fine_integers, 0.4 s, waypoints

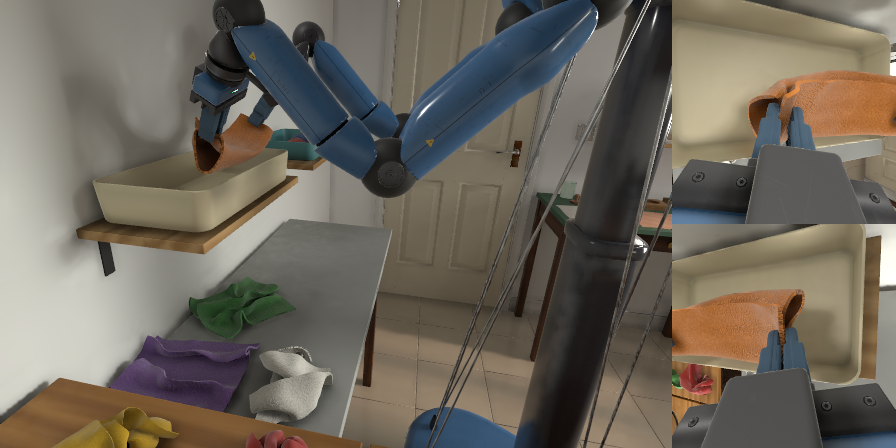R 669 15 482, 48 35 -81, 18 -94 -30, 7. L 669 220 482, 48 -34 -81, -18 -94 29, 13. Base. Camera 280 887 577, 20 -92 -35, -97 -22 2
66904,1524,48151,-26995,-1311,-7389,654,66901,21990,48162,26997,-1346,7452,1254,0,0,0

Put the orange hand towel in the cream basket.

75189,3423,41993,-27560,-886,-4466,676,75172,23962,41973,27618,-793,4551,687,4,14,0
